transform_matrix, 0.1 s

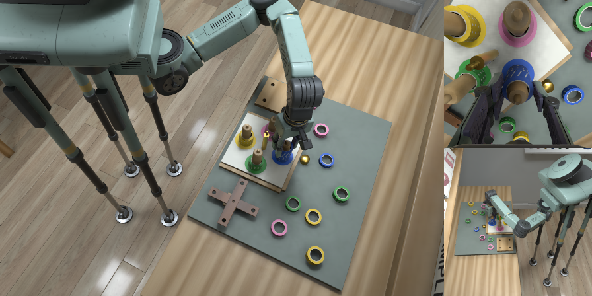R 590 -204 960, -1 0 -100, 94 34 -1, 43. Base. Camera 419 -686 1819, -2 48 -88, 100 3 0
matrix: -0.342 0.940 -0.006 0.590 0.940 0.342 -0.005 -0.204 -0.002 -0.008 -1.000 0.960; gripper: 0.043
base: 0.000 0.000 0.000

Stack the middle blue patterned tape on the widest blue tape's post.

matrix: -0.342 0.940 -0.006 0.590 0.940 0.342 -0.006 -0.204 -0.003 -0.008 -1.000 0.959; gripper: 0.040
